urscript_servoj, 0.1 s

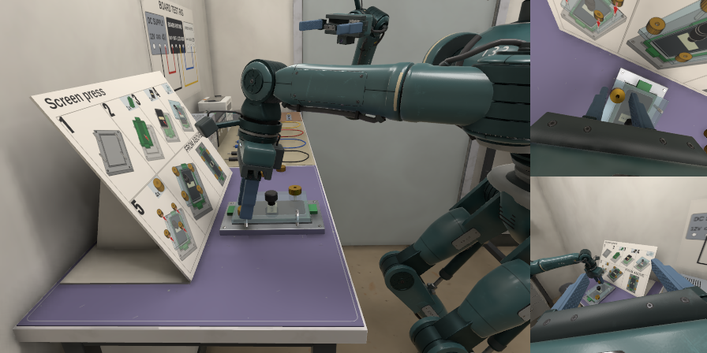R joints 58 34 -17 136 -126 75 22, 438 -96 343, 76 65 -7, 65 -75 13, 110. L joints 94 38 -91 74 -96 82 46, 606 252 53, 22 2 -98, 17 -99 2, 38. Torso joints 277. Base. Camera 543 748 304, 5 -93 -37, -100 -4 -4
servoj([1.0056, 0.5888, -0.2892, 2.3818, -2.2026, 1.3060, 0.3793]) # right
rq_move(0) # right
servoj([1.6339, 0.6712, -1.5913, 1.2879, -1.6702, 1.4330, 0.7952]) # left
rq_move(167) # left
set_torso([0.277])
set_base([0.000, 0.000, 0.0000])

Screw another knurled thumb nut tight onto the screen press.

servoj([1.0060, 0.5885, -0.2892, 2.3817, -2.2016, 1.3057, 0.3787]) # right
servoj([1.6301, 0.5442, -1.5756, 1.0311, -1.5656, 1.5950, 1.1045]) # left
set_base([0.000, 0.000, 0.0002])
